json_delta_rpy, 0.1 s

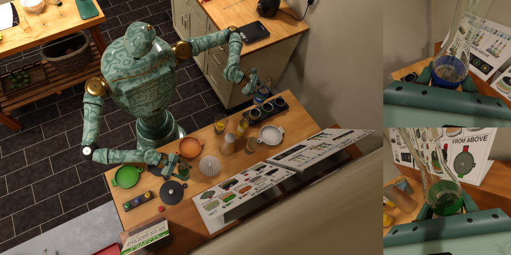R 607 -41 206, 72 60 -35, 64 -77 0, 57. L 480 508 350, 75 57 -34, 60 -80 -2, 57. Base. Camera 922 -191 1444, -38 22 -90, 50 87 0

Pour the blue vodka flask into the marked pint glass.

{"right": {"rotation": {"roll": -0.3, "pitch": -0.1, "yaw": 0.1}, "grip": 0.43}, "left": {"position": {"x": -0.7, "y": -0.2, "z": 0.5}, "rotation": {"roll": 0.1, "pitch": 0.2, "yaw": -0.4}, "grip": 0.42}, "base": {"forward": -7.8, "left": 10.9, "turn_left": 2.6}}
